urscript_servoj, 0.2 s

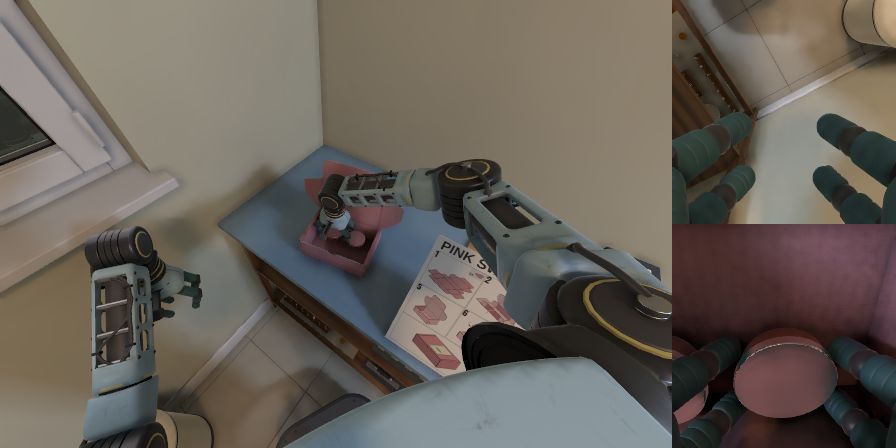R joints 71 34 -102 66 71 -58 2, 579 -252 26, 19 -9 -98, 75 65 9, 50, tips 19 -32 131, 19 34 131, -19 33 131, -19 -31 131. L joints 23 0 -9 92 3 -114 -82, 492 186 103, 1 1 -100, 3 100 1, 37, tips 19 27 131, 19 -27 131, -19 -26 131, -19 27 131. Torso joints 799. Base. Head -26 50. Camera 124 -34 674, 57 -28 -77, -44 -90 0
servoj([1.2439, 0.5890, -1.7860, 1.1578, 1.2390, -1.0079, 0.0323]) # right
rq_move(141) # right
set_thumb([0.019, -0.032, 0.131]) # right
set_index([0.019, 0.034, 0.131]) # right
set_middle([-0.019, 0.033, 0.131]) # right
set_ring([-0.019, -0.031, 0.131]) # right
servoj([0.3996, 0.0068, -0.1658, 1.6025, 0.0604, -1.9866, -1.4225]) # left
rq_move(171) # left
set_thumb([0.019, 0.027, 0.131]) # left
set_index([0.019, -0.027, 0.131]) # left
set_middle([-0.019, -0.026, 0.131]) # left
set_ring([-0.019, 0.027, 0.131]) # left
set_torso([0.799])
set_base([0.000, 0.000, 0.0000])
set_head([-0.4508, 0.8790])

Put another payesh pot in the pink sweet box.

servoj([1.2879, 0.6313, -1.7741, 1.2373, 1.2405, -1.0588, 0.0498]) # right
rq_move(96) # right
set_thumb([0.018, -0.042, 0.131]) # right
set_index([0.019, 0.042, 0.131]) # right
set_middle([-0.019, 0.041, 0.131]) # right
set_ring([-0.019, -0.043, 0.131]) # right
servoj([0.3987, 0.0069, -0.1659, 1.6036, 0.0602, -1.9867, -1.4224]) # left
rq_move(170) # left
set_thumb([0.019, 0.027, 0.130]) # left
set_base([0.000, 0.000, 0.0001])
